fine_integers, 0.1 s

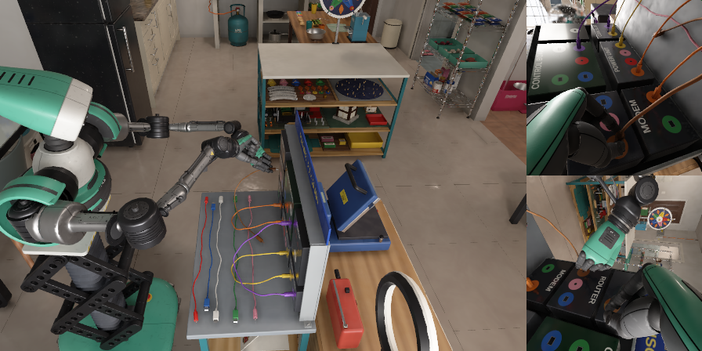R 620 111 1102, 76 1 -65, -1 100 0, 0, tips 16 40 124, 17 52 126, 7 44 68, -10 41 60, -22 41 55. L 671 244 966, 75 6 -66, -8 100 1, 2, tips 12 -34 125, 16 -57 126, 7 -45 63, -10 -43 56, -22 -42 51. Base. Camera 568 -888 1840, 5 78 -62, 100 -5 2
62021,11122,110233,-62,22728,73,0,1552,4041,12393,1746,5183,12583,655,4429,6763,-988,4107,6021,-2152,4058,5501,67058,24437,96579,-882,22847,481,227,1229,-3356,12468,1581,-5683,12631,657,-4484,6283,-999,-4266,5589,-2191,-4213,5089,0,0,0

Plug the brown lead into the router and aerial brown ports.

62014,11130,110238,-62,22728,73,0,1553,4565,12252,1749,4816,12455,656,4438,6765,-997,4121,6002,-2119,4057,5521,67458,24441,96650,-891,22834,482,57,1517,-4478,12152,1721,-4531,12235,653,-4488,6346,-1047,-4214,5637,-2154,-4218,5103,9,-5,0
